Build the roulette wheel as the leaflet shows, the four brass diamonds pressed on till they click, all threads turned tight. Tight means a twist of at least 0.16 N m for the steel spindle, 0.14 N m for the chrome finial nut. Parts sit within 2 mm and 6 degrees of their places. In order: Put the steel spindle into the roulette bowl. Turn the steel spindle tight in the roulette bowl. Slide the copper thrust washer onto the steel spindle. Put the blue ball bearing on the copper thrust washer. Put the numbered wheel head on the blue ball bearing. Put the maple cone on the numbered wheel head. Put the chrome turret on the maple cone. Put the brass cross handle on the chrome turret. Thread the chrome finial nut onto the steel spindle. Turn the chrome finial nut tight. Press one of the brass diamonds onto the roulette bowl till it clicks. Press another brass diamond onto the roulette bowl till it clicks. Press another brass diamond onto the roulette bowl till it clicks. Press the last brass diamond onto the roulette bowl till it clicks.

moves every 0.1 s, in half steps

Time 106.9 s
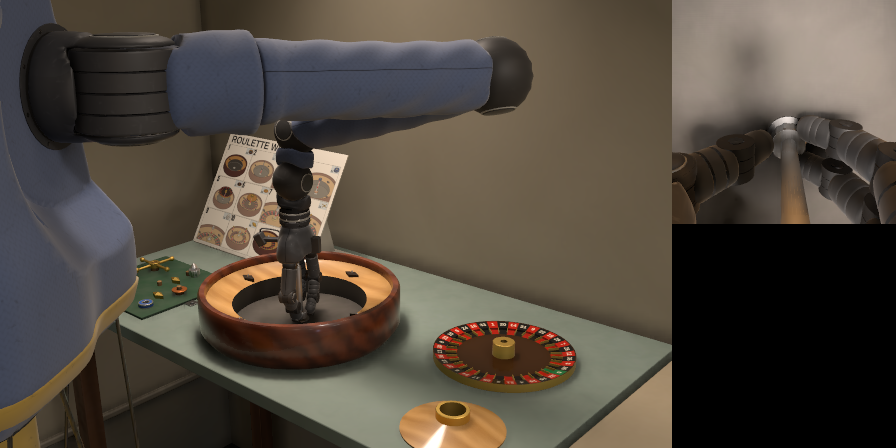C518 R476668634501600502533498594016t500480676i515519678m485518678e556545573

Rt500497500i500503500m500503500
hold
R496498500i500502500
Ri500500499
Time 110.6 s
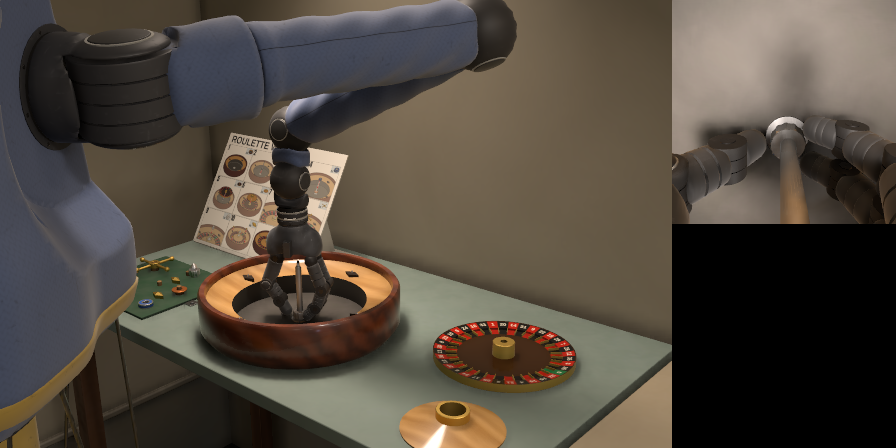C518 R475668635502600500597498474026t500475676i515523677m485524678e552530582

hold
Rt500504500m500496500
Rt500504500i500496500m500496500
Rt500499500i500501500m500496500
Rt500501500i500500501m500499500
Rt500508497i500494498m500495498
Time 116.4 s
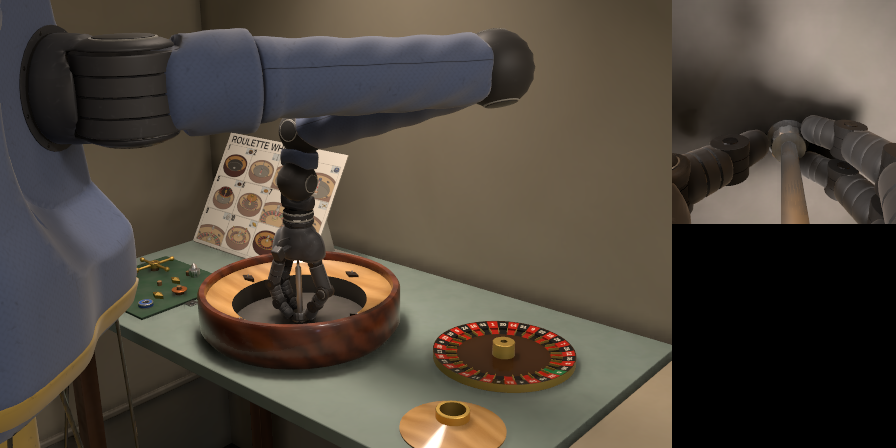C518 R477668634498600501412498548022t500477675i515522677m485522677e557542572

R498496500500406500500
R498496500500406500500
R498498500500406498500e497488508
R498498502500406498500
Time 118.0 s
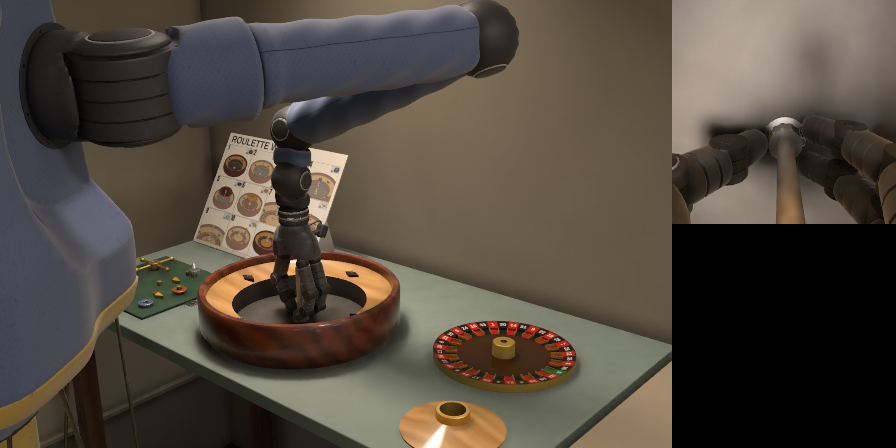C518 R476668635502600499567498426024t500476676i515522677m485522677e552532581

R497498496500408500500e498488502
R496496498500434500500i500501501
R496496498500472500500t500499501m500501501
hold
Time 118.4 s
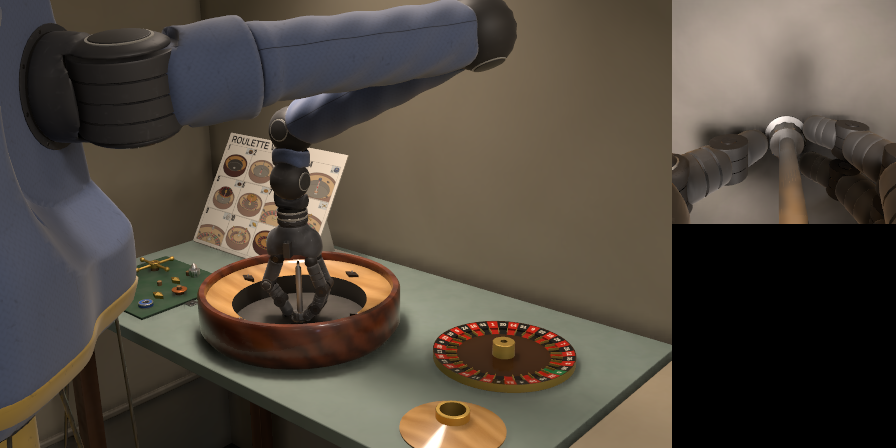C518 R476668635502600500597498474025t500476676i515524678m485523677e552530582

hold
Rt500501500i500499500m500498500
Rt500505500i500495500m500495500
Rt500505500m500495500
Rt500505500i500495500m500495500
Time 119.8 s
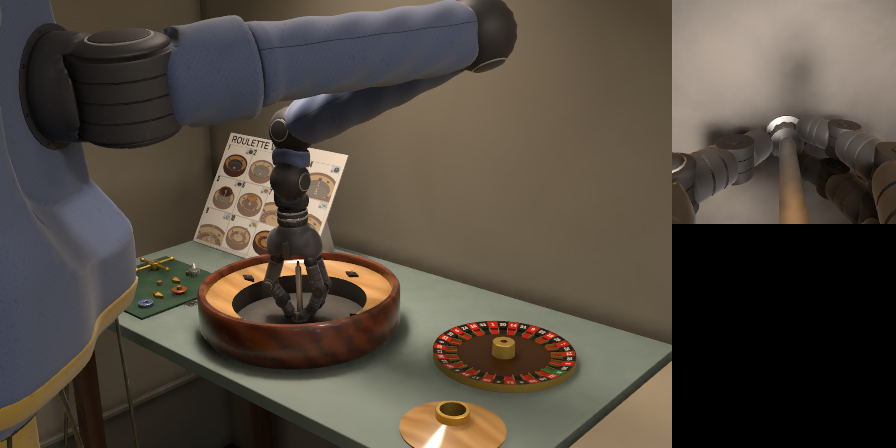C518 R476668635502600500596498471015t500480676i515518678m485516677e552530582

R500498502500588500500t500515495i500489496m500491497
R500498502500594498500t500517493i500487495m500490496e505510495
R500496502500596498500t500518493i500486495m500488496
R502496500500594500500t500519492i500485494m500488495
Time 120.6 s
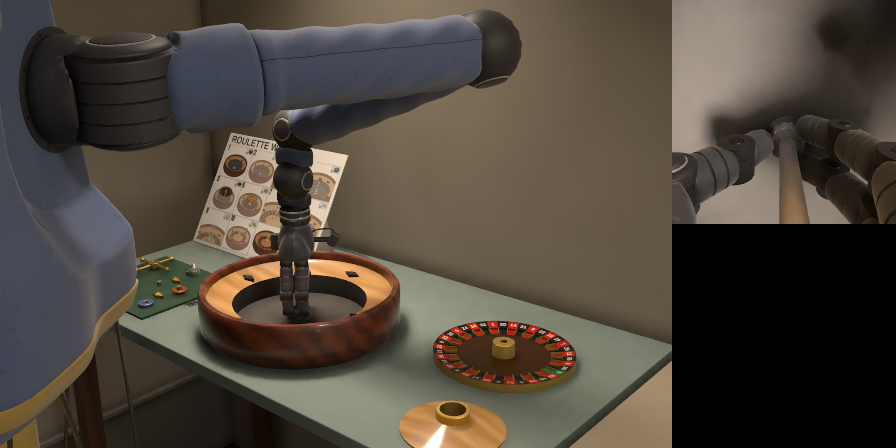C518 R476668636500600498489498401014t500480676i515518678m485515677e554536579

R502498496500596500500
R502498496500596498500e510512485
R501496494500594498500
R501496494500594500500e508514483
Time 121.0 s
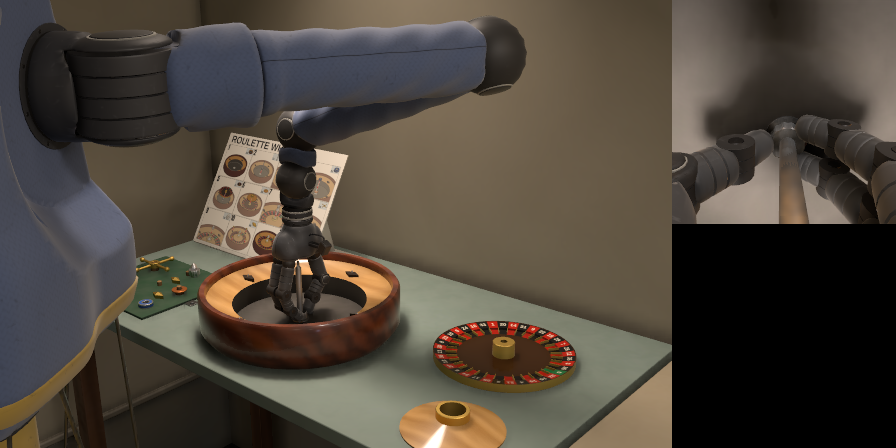C518 R477668636499600499420498441014t500480676i515518678m485515677e555539576

R501498494500594500500
R501498494500594498500e508510487
R499496492500596498500
R499496494500594500500
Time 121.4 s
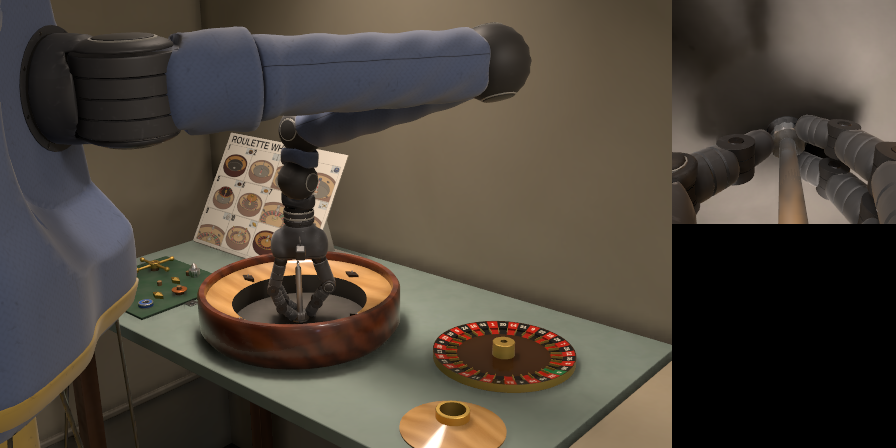C518 R477668635499600500400499509014t500480676i515518678m485515677e556541574

R497498494500594500500e505510489
R497498494500594500500
R497498494500586500500
R497496494500550500500
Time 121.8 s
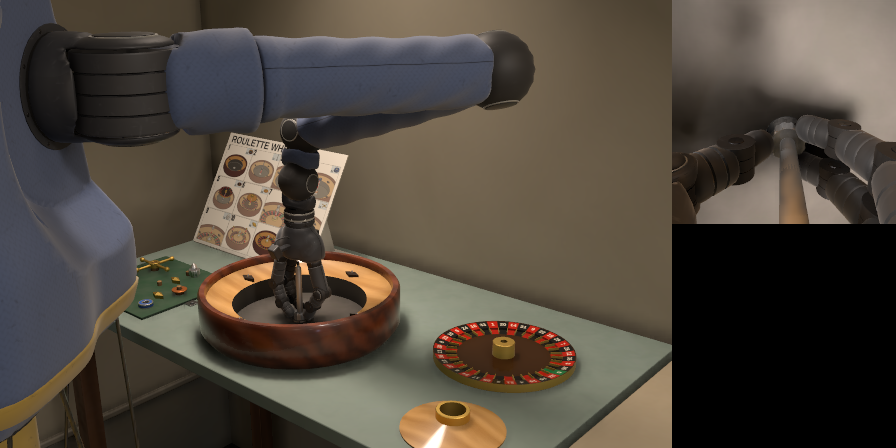C518 R477668635498600501429498571014t500481676i515518678m485515677e557544572

R497496496500516500500
hold
hold
R497496496500528498500t500522490i500482492m500485494e500500500
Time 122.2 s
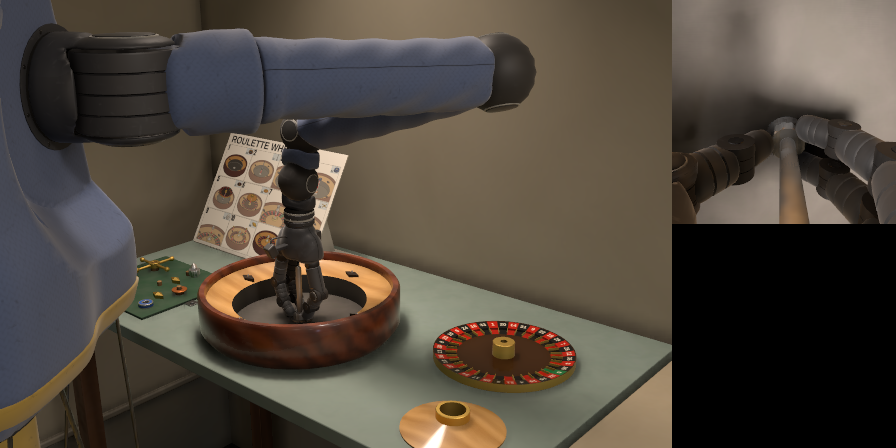C518 R477668635498600501435498576014t500480676i515518678m485515677e557544571

R497496496500556498500t500528487i500477490m500481492
R497496496500566500500t500528485i500476489m500480491
R497496496500568500500e500508496
R496496498500568500500t500528486
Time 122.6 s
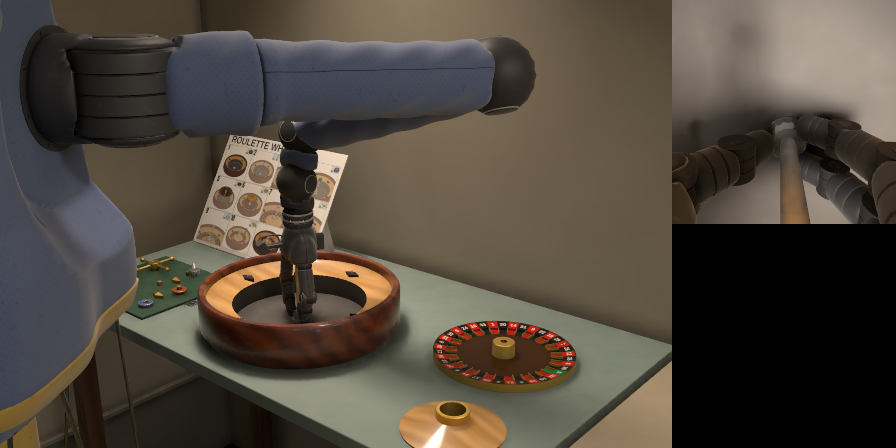C518 R477668634499600502476498597013t500481676i515518677m485515677e557545572

R496496498500568500500
R496496498500568500500e500504498
R496496498500564500500
R498496498500540500500
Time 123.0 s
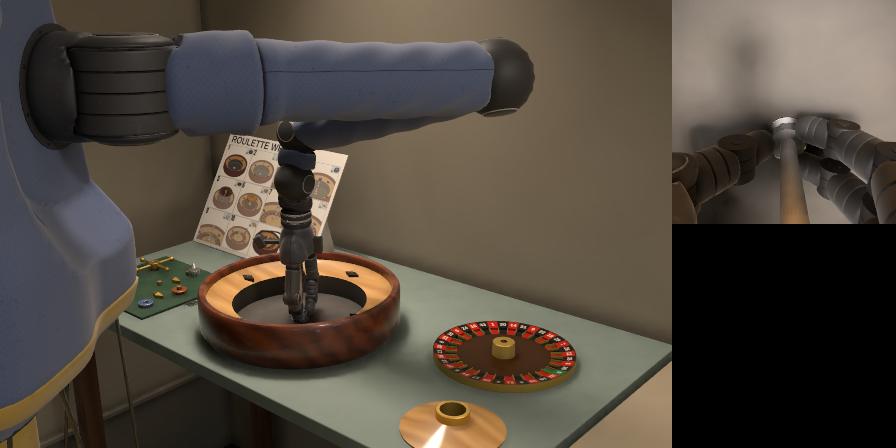C518 R476668634500600502521498598013t500482676i515517677m485516677e557546572

R498496498
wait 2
Rt500514494i500488495m500489496
Rt500499500i500499500m500499500
Rt500499500i500501500m500501500
Rt500498500i500503500m500502500
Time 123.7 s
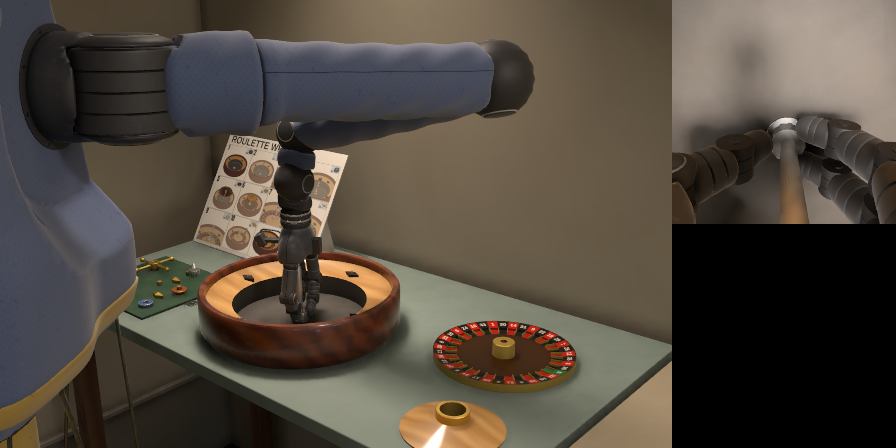C518 R476668634500600502532498595016t500480676i515518678m485518678e557546572

Rt500497500i500504500m500503500
Rm500503500
Rm500503500
Ri500501500
Ri500501499
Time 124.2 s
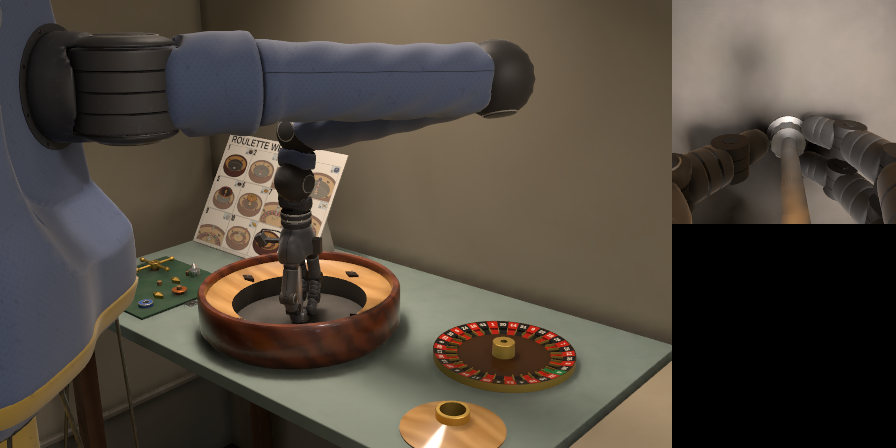C518 R476668634500600502532498595023t500477676i515523678m485522678e557546571

hold
R498492500
R498482500
R498480498i500500501m500501500
R498488498t500499500
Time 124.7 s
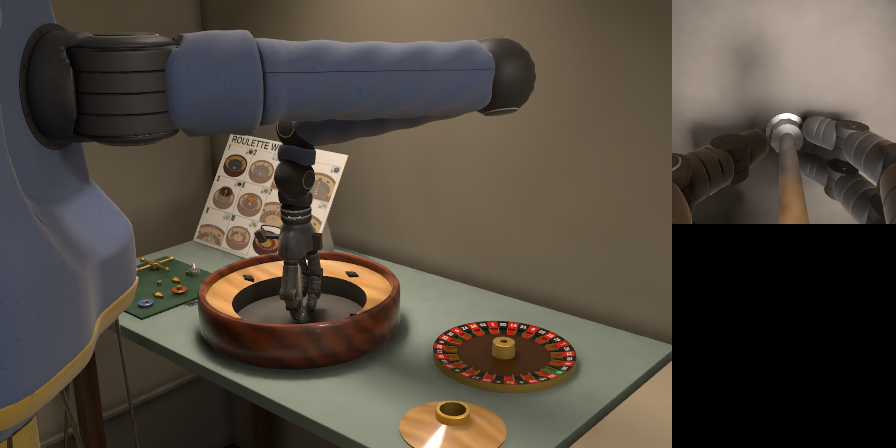C518 R477666634500600502532498595024t500477676i515523677m485522678e557545571

Rt500498500i500500501m500502500
R496496500i500501500
hold
hold
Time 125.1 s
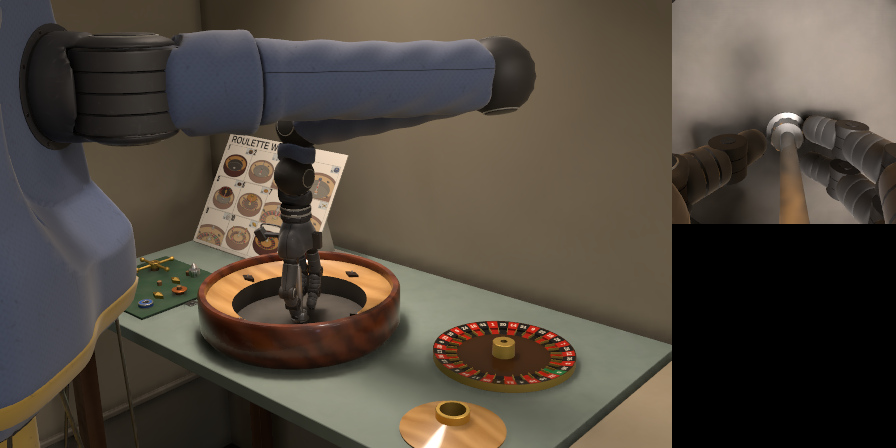C518 R476665634500600502532498595027t500475676i515524678m485524678e557545571

R498500498500462498500
R498504498500424498500e500496500
R500506500498410500500
R500506500498410500500e500496500
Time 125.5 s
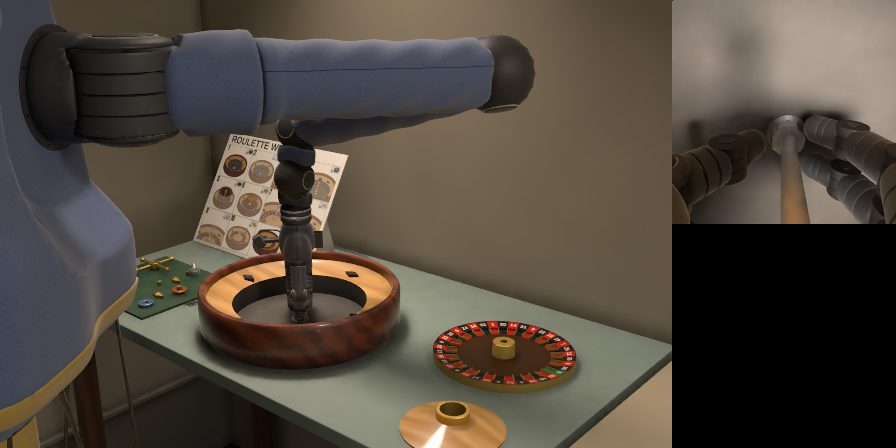C518 R477666634500600502486498599027t500475676i515524678m485524678e557545572

R500506500500410500500
R498504500500416500500
R498502498500448500500e502498496
R498498498500482500500
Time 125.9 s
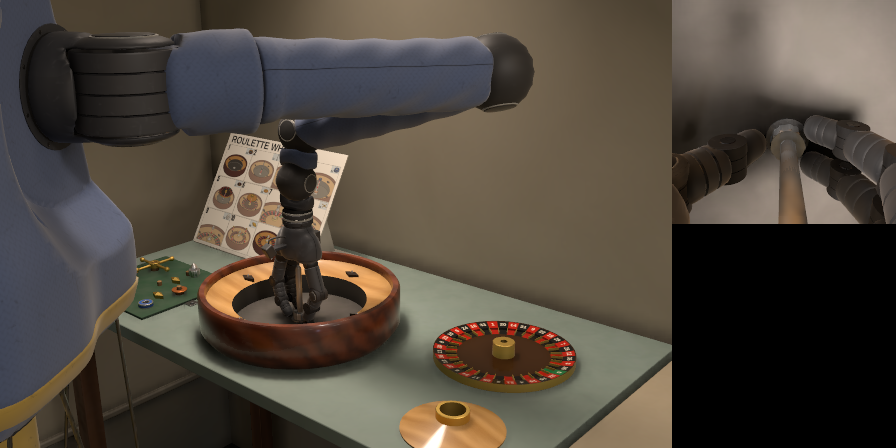C518 R477668634499600501437499578027t500475676i515524678m485524678e557544572

hold
hold
Rt500503500i500497500m500496500
Rt500504500i500496500m500495500
hold
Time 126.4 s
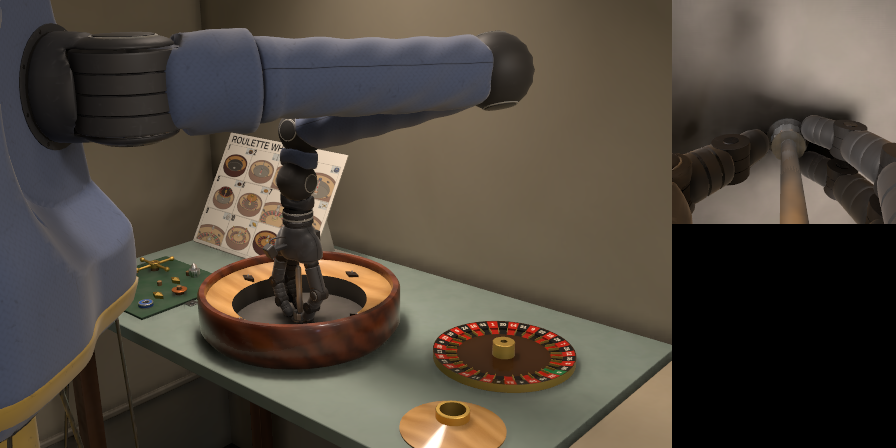C518 R477668634499600501434499575021t500478676i515522678m485522678e557543572

Rt500504500i500496500m500500499
Rt500504501i500496501m500501500
Rt500499500i500496500
Rt500505497i500496498m500494498
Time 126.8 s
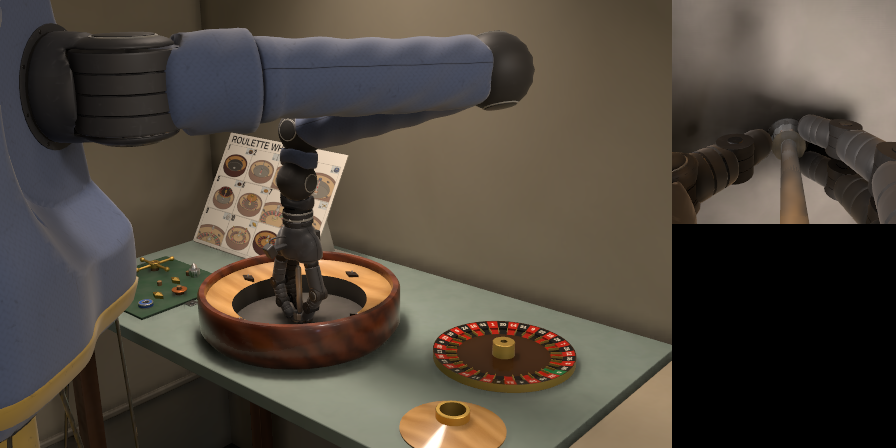C518 R477668634499600501434499576020t500479677i515520679m485522678e557543572

Rt500511495i500492496m500488496
Rt500508497i500495497m500492498
Rt500509497i500493498m500492498
Rt500510496i500492497m500491497
Rt500512496i500490497m500490497
Rt500514495i500489496m500488496
R498496500500504500500t500519492i500484494m500484494
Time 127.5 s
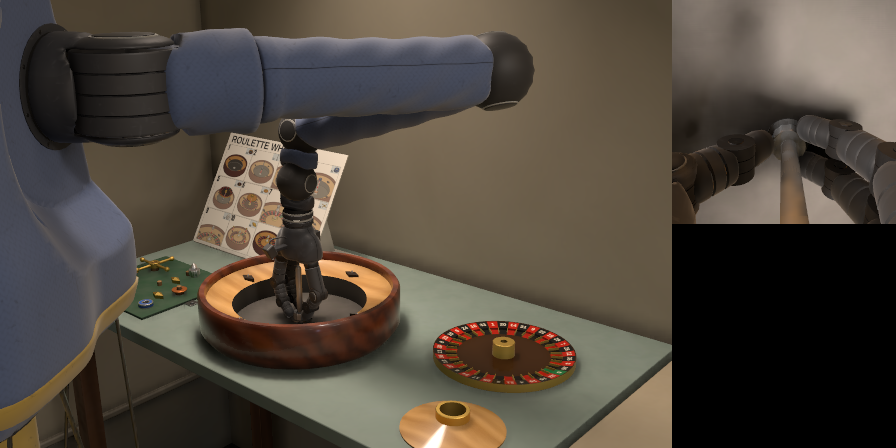C518 R477668634499600501435499576016t500481676i515519678m485520678e557544572

R498496498500528500500t500530484i500475489m500475489
R496496498500554500500t500533481i500473487m500473488
R496496498500566500500t500534481i500472487m500473488e503506494
R496496500500568500500m500472487
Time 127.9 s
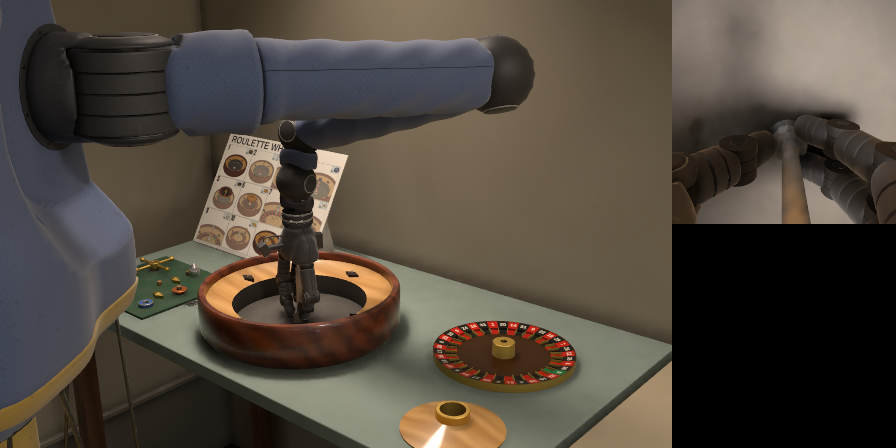C518 R476668634499600501464499593012t500483675i515516677m485519677e557545572

R498496500500568500500m500471487
R498498500502570500500i500475488m500469486e501508494
R500498500502572498500t500532482i500478489m500467485
R504502500500566500500i500483491m500467485
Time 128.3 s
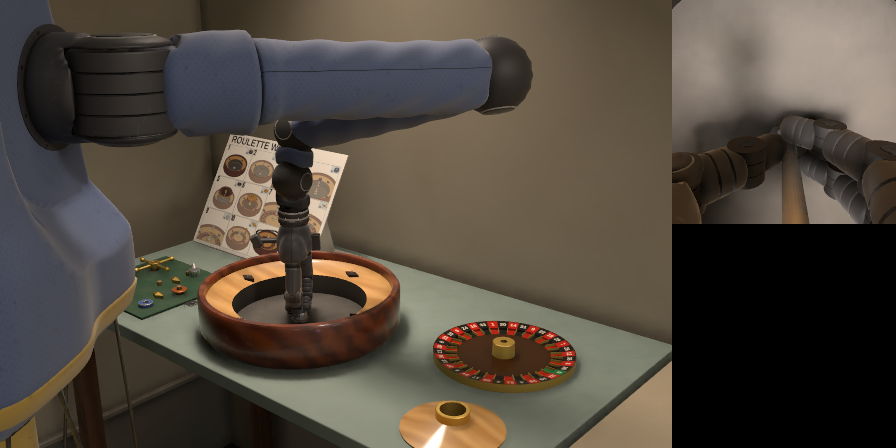C518 R475667634500600502514498599000t500491671i515506674m485523679e557546572

R504506499500542500500t500525486i500484491m500465484
hold
hold
hold
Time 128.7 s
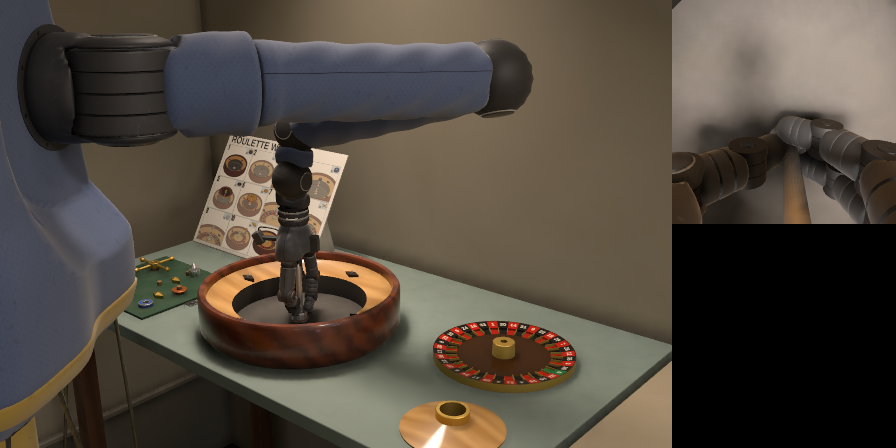C518 R475667634500600502532498595000t500492671i515504673m485521678e557547572

Rt500513494i500493496m500483494
Rt500499500i500499500m500499500
Rt500498500i500502500m500501500
Rt500497500i500503500m500502500
Rt500496501i500505501m500503500
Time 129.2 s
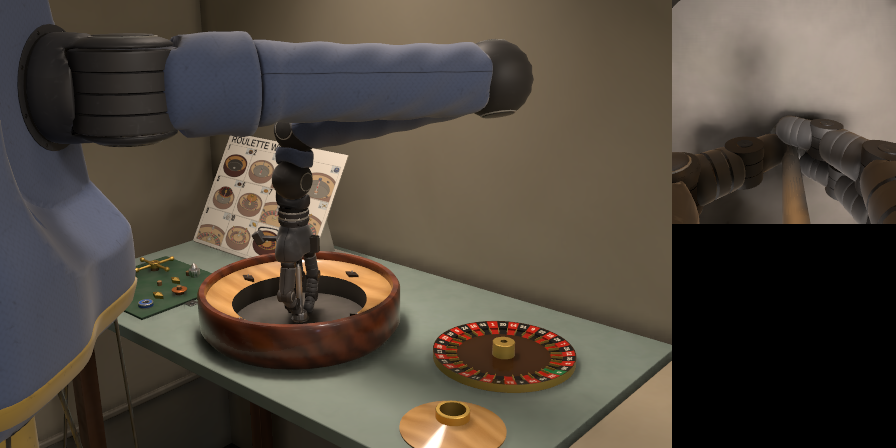C518 R475667634499600502532498595000t500491670i515504672m485524678e557547572

Rt500491503i500514503m500504500
Rt500485506i500520505m500503500
Rt500480508i500525507
Rt500477509i500527507m500499500
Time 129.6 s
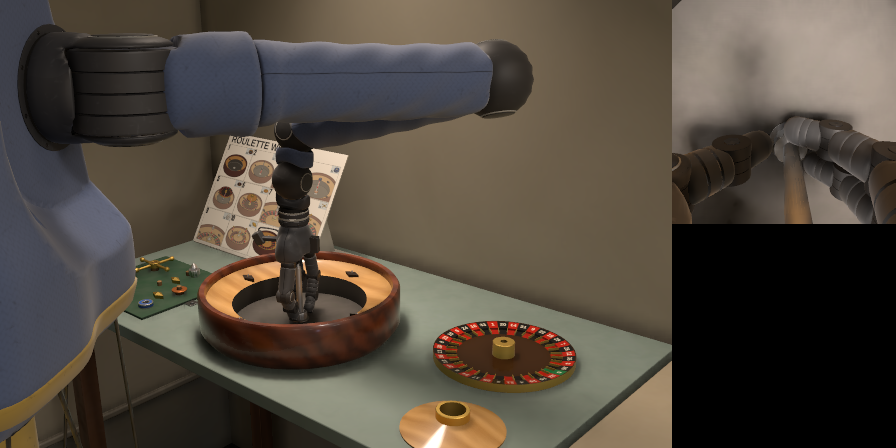C518 R475667634499600502532499595016t500480674i515509672m485527679e557547572

R506504499t500490504i500529508m500497500
R506498501t500501500i500531508
R506488501t500505499i500532508m500496499
R500484498i500503501m500498499e500488500
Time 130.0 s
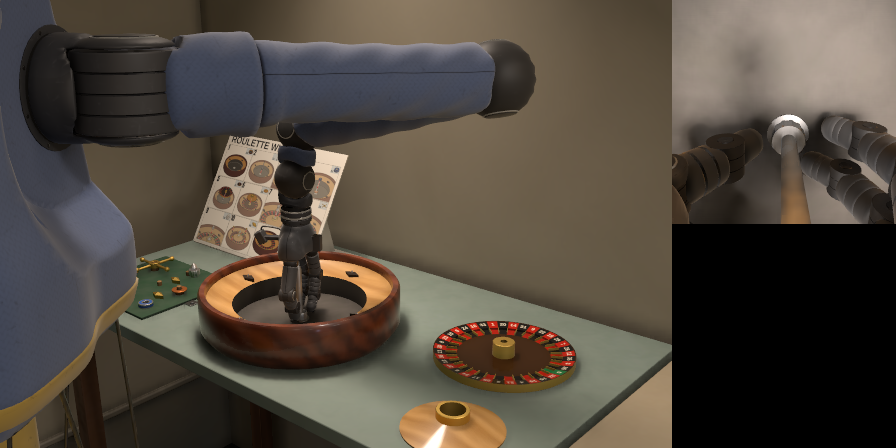C518 R476667634500600502532499595037t500472677i515538680m485524678e557546571

Ri500488498
Ri500484498
Rm500501500
R498496500
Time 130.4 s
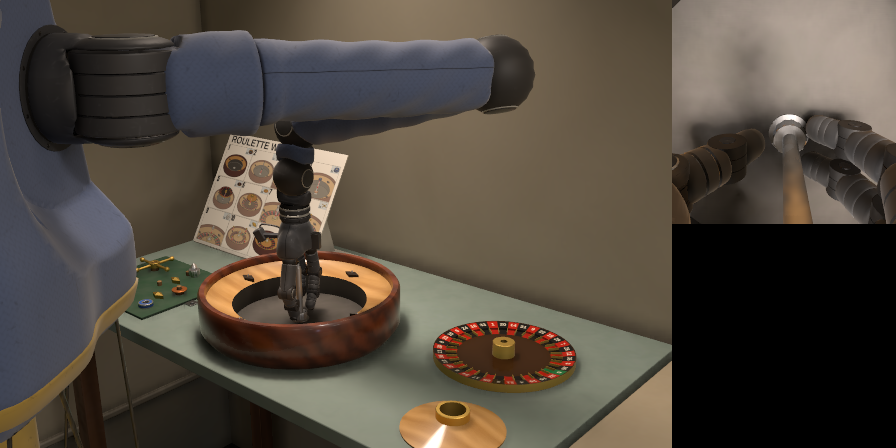C518 R476665634500600502532498595028t500474677i515526679m485523678e557545572

hold
hold
R498496500
hold
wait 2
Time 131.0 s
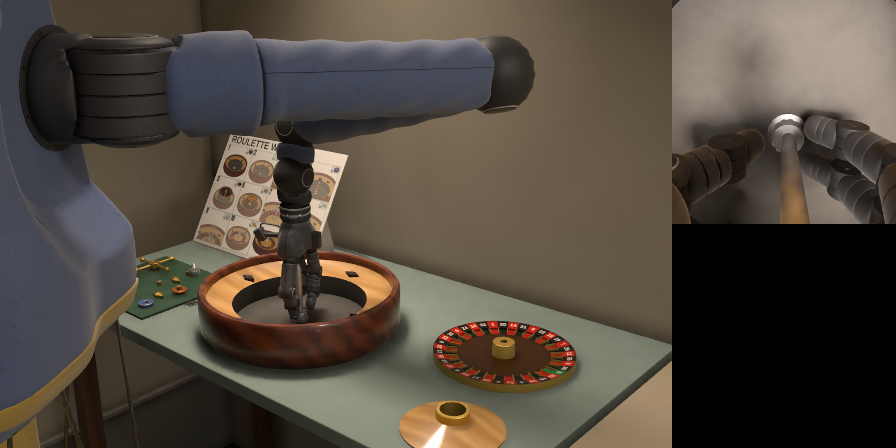C518 R476665634500600502532499595028t500474677i515524678m485524678e557545572

R498506500500462500500
R498516502502424498500
R500514502502434498500e502502496
R500504500500470500500
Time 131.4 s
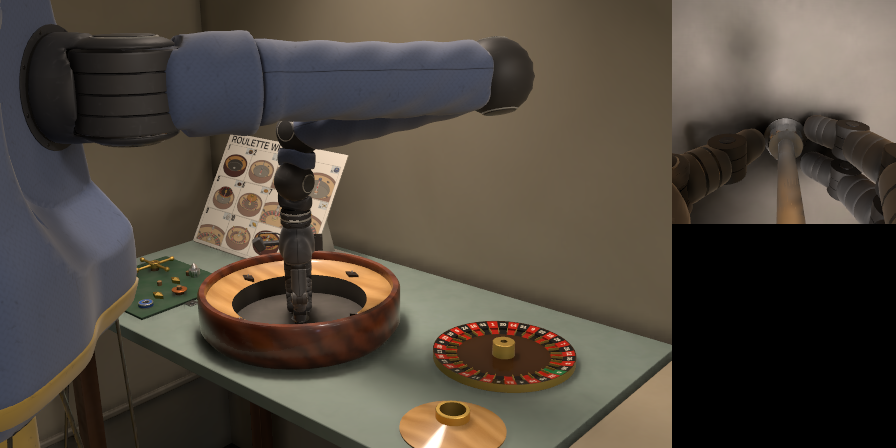C518 R476668635500600502494498600028t500474677i515524678m485524678e557545572

hold
R496496498
hold
hold
Rt500506500i500494500m500496501
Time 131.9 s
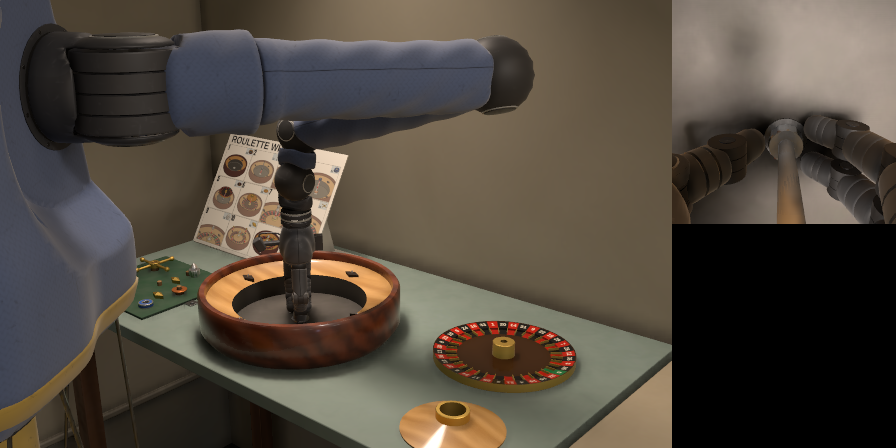C518 R476668635499600502491498600028t500474677i515524678m485524678e557545572

hold
Rt500506500i500494500m500495500
Rt500501499i500494499m500494499
Rt500500499i500499499m500494499
Rt500507498i500496499m500496499
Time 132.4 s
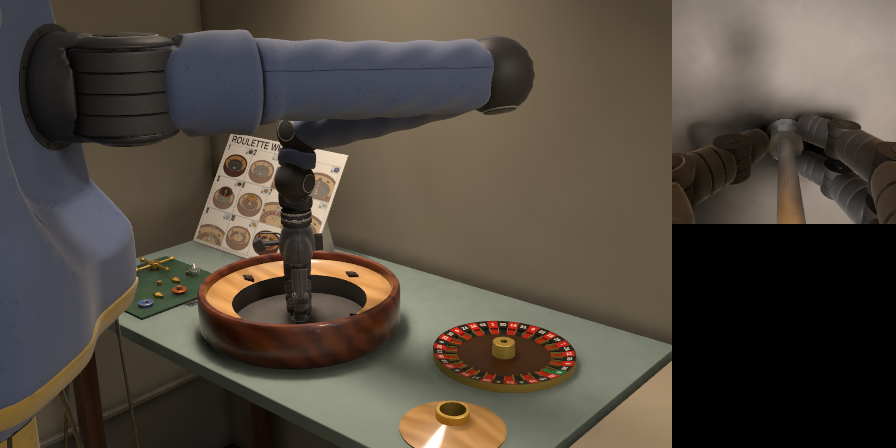C518 R476668635499600502491498600020t500477677i515519679m485520678e557545572

Rt500515495i500491497m500492497
Rt500521492i500487495m500488495
Rt500516494i500489496m500490496
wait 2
R498496500500524498500t500519492i500487495m500487495
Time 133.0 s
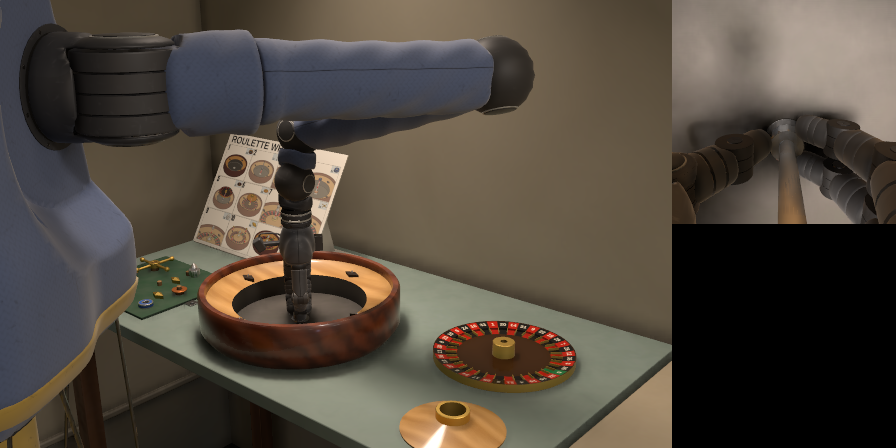C518 R476668634500600502493498600017t500479677i515518678m485519678e557545572

R498496500500546500500t500528486i500480491m500480491
R498496500500554500500t500536481i500474488m500473488
R500496500500552500500t500538479i500473487m500471486e500502498
R500496500502532498500
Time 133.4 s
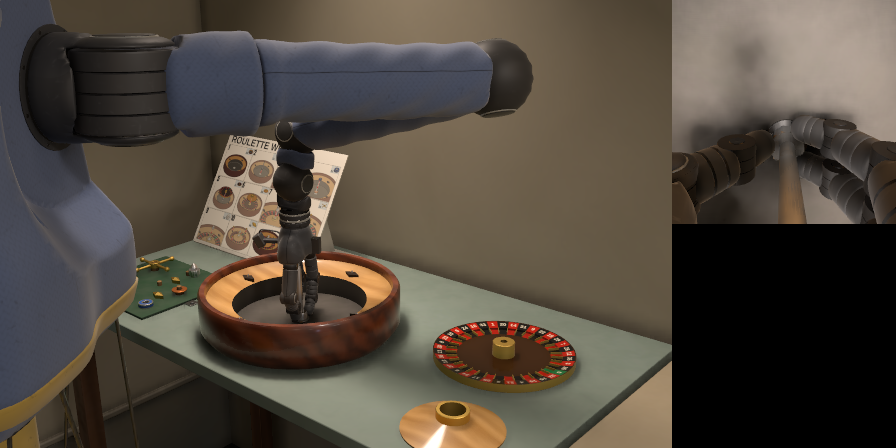C518 R476668635500600502530498595012t500481676i515514677m485518678e557546572

R502496500502512498500m500471486
Ri500476488
hold
Rt500528486i500481491m500478490
Rt500510496i500493497m500492497
Rt500499500i500501500m500501500
Rt500498500i500502500m500502500
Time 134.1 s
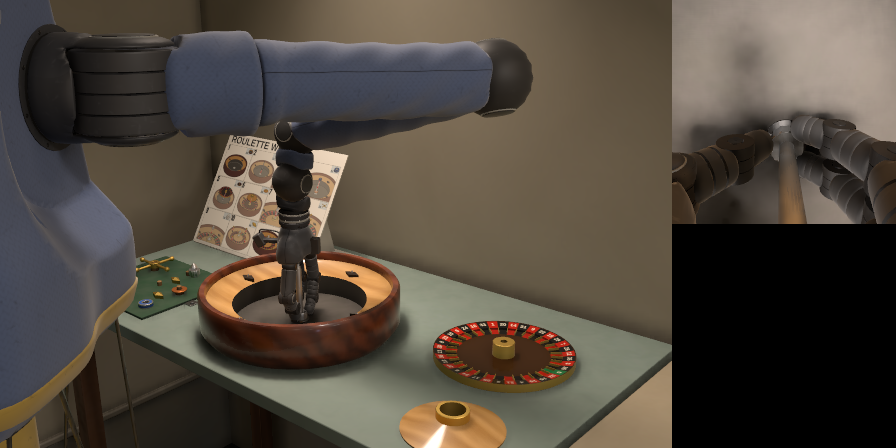C518 R476668635500600503532497595015t500479676i515515677m485519678e557546572

Rt500498500i500503500m500503500
Rt500498500i500504500m500504500
Rt500498499
Ri500503500
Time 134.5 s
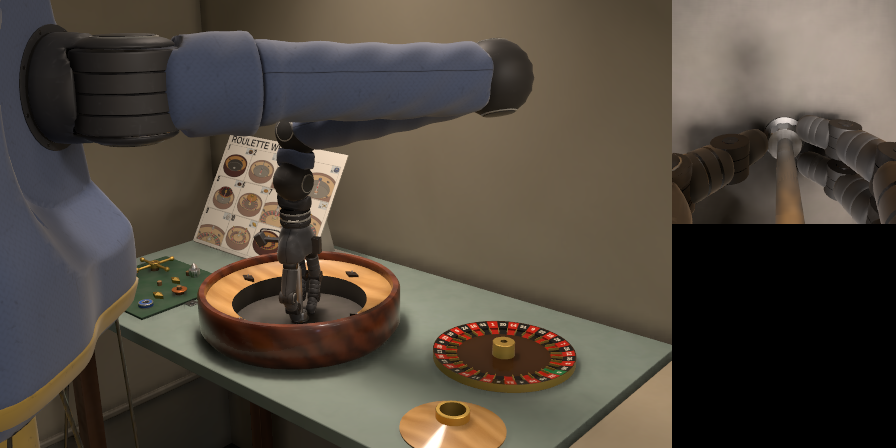C518 R476668635501600503532497595021t500476677i515519677m485522678e557546572

Ri500501500
Ri500503500
R496496498m500501500
R496486498t500500501i500503501
R498478498t500499501
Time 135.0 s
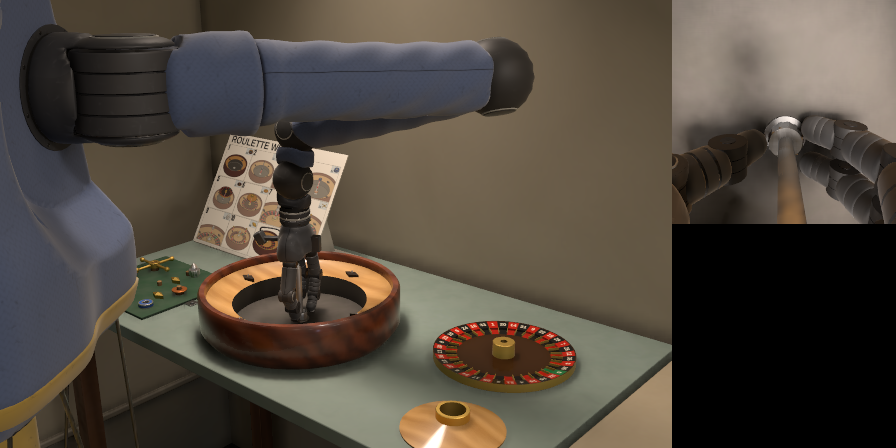C518 R476666635501600503532497595026t500475676i515523678m485524678e557546572

R498482498
Ri500501500
hold
hold
Rt500497501i500504501m500504501
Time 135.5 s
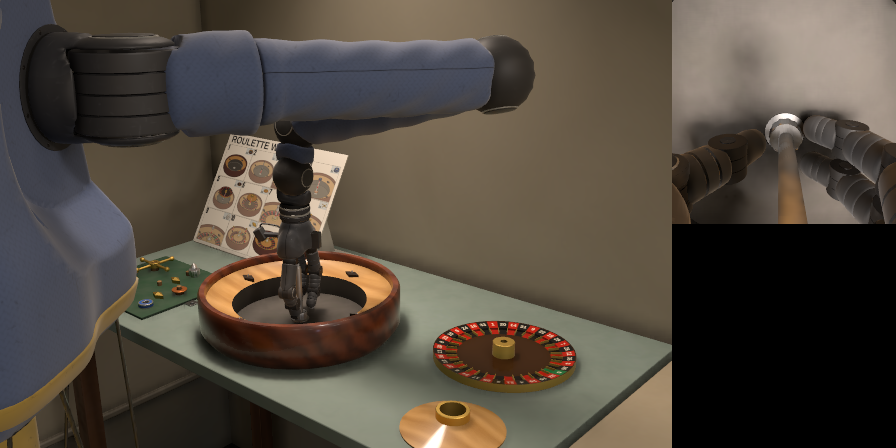C518 R476665635501600503532497595027t500475677i515524678m485524678e557545572

Rt500481506i500519505m500519505
Rt500461506i500543505m500543505
Rt500444500i500551501m500551501
Rt500451494i500547495m500547495
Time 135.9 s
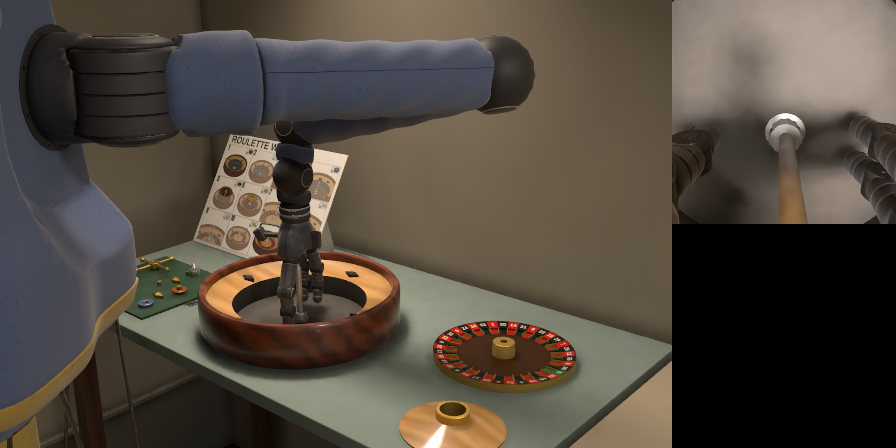C518 R476665634501600503532497595119t500428682i515569683m485569683e557545572

Rt500471494i500529494m500529494
Rt500488496
hold
hold
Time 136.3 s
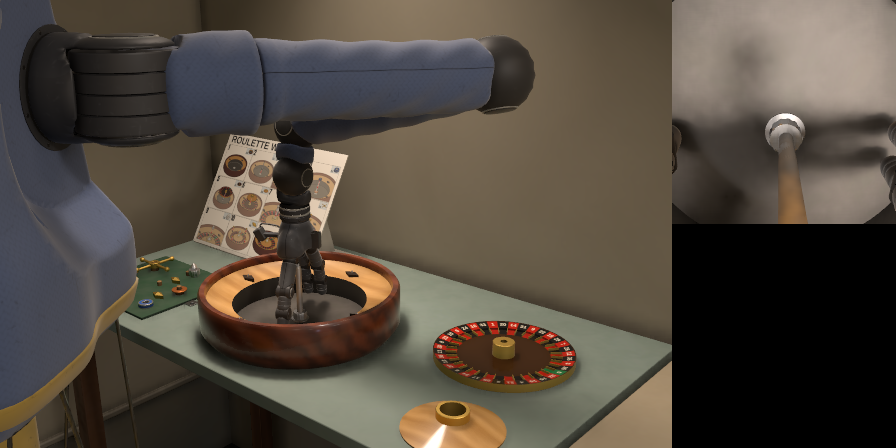C518 R476665634501600503532497595152t500409677i515590678m485590678e557545572

R498464500t500508500i500492500m500492500
R498428500500498500500t500512500i500489500m500488500
R496400498500490500500t500511500i500489500m500489500
R492388501500478500500t500509499i500490499m500489499e503444488
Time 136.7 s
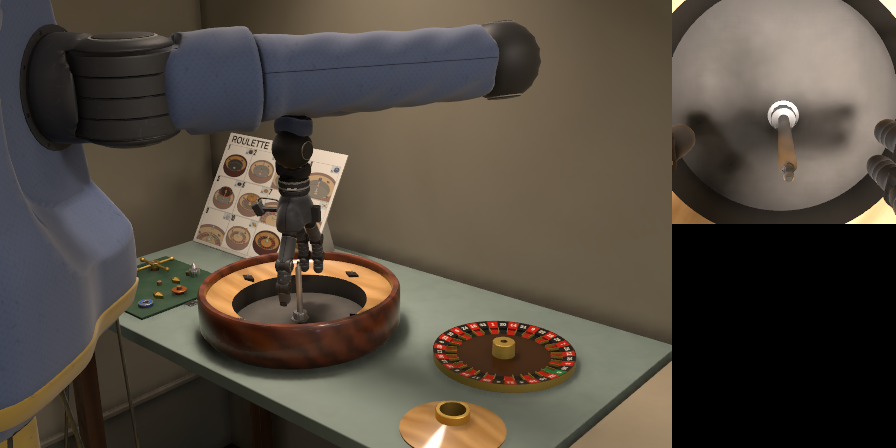C518 R476652635500600503529497596137t500420677i515579679m485578678e558539569

R472392513507464495500t500507499i500490499m500489499e497442508
R448408526515454492500t500506500i500490500m500489500e484450528
R422434545524458489500t500506500i500489500m500488500
R404458555528464489500t500507500i500488500m500487500
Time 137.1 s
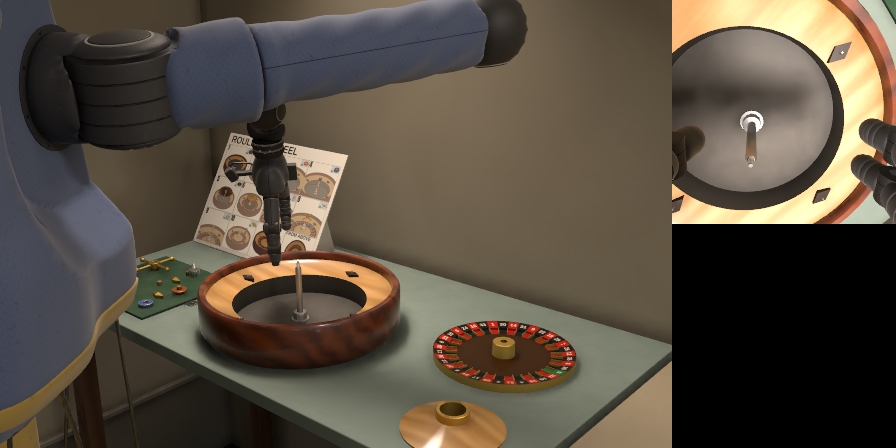C518 R463631642504598518496482598113t500429677i515565678m485563678e554528577

R396470558527464491500t500508500i500489500m500488500e448462580
R398476556527462491500t500508500i500488500m500488500e438426579
R398488558519456490500t500508500i500488500m500488497e436442579
R398506560507450491500t500509500i500488497m500488493e436488579
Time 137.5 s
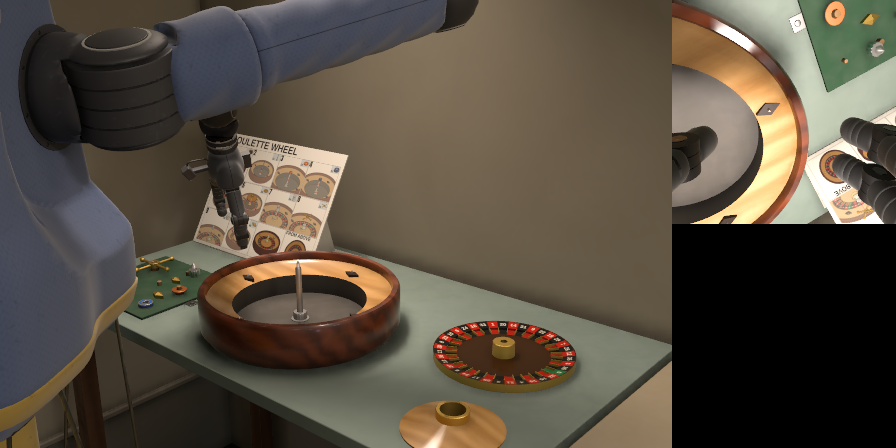C518 R441628656502594534464469588088t500438677i515550678m485547676e539516597

R402532560497448490500t500509500i500488491m500488488e434520580
R408552559487450490500t500510500i500487484m500487485e427532582
R414568556475456493500t500510499i500488485m500489489e419540583
R421580551465462494500t500512492i500491490m500497494e407544585
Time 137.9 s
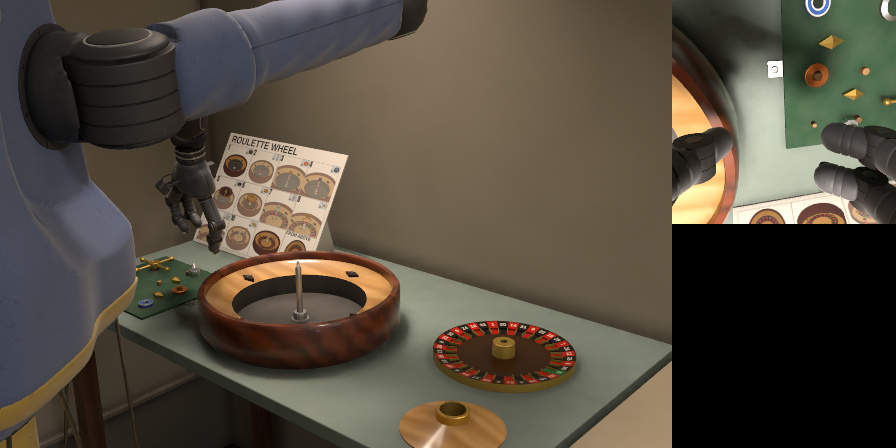C518 R422641669499598520433484573060t500451676i515533662m485532661e521520617

R430588546465466494500t500512487i500497496m500498498e405552579
R437590538470472496500t500512484i500498500m500498500e407556569
R452576528482480498500t500512491i500499500m500498500
R465556520494488499500t500510500i500492498m500492498
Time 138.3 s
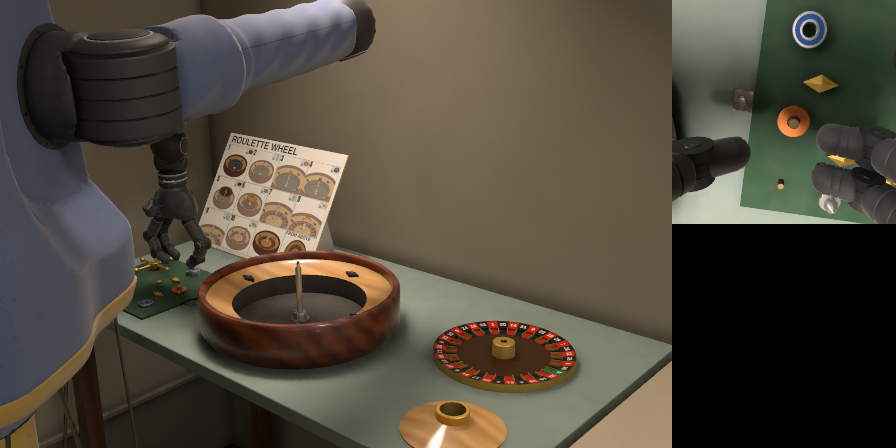C518 R409660677500600500420500560041t500467660i515531660m485530660e500531633

R483532508500494500500t500497503i500499500m500499500
Rt500498497m500501500
Rt500499495m500503501
Rt500502496
